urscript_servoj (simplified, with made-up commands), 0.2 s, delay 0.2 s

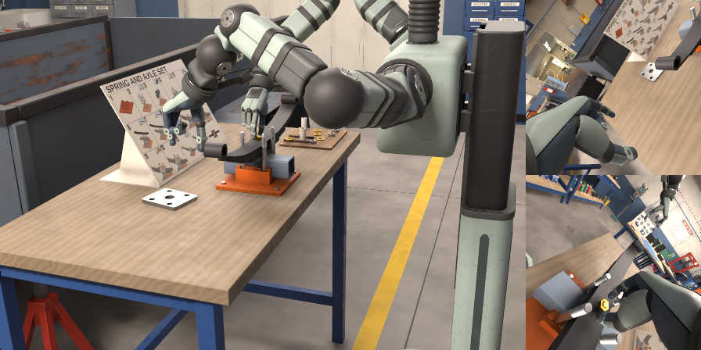R joints 136 18 21 105 -13 -30 -77, 465 -60 936, 0 4 -100, 4 100 4, 15, tips 12 20 105, 13 58 105, 5 37 61, -8 34 55. L joints 159 80 52 112 77 -10 -71, 437 376 1041, 1 0 -100, -97 26 -1, 39, tips 12 -4 104, 12 -75 106, 5 -36 62, -8 -33 55. Torso joints 679. Base. Camera -121 1406 1388, 34 -88 -34, -93 -35 -3
right: servoj([2.3783, 0.3131, 0.3742, 1.8358, -0.2340, -0.5310, -1.3453])
right: rq_move(208)
right: set_thumb([0.012, 0.020, 0.105])
right: set_index([0.013, 0.058, 0.105])
right: set_middle([0.005, 0.037, 0.061])
right: set_ring([-0.008, 0.034, 0.055])
left: servoj([2.7766, 1.4015, 0.8994, 1.9614, 1.3517, -0.1780, -1.2428])
left: rq_move(131)
left: set_thumb([0.012, -0.004, 0.104])
left: set_index([0.012, -0.075, 0.106])
left: set_middle([0.005, -0.036, 0.062])
left: set_ring([-0.008, -0.033, 0.055])
set_torso([0.679])
set_base([0.000, 0.000, 0.0000])

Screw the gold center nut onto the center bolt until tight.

right: servoj([2.1732, 0.1349, 0.3667, 1.4023, -0.4699, -1.2021, -1.7853])
right: set_middle([0.005, 0.037, 0.062])
right: set_ring([-0.008, 0.034, 0.056])
left: servoj([2.7794, 1.4031, 0.9009, 1.9650, 1.3551, -0.1780, -1.2406])
left: set_middle([0.005, -0.036, 0.063])
set_base([0.000, 0.000, -0.0002])
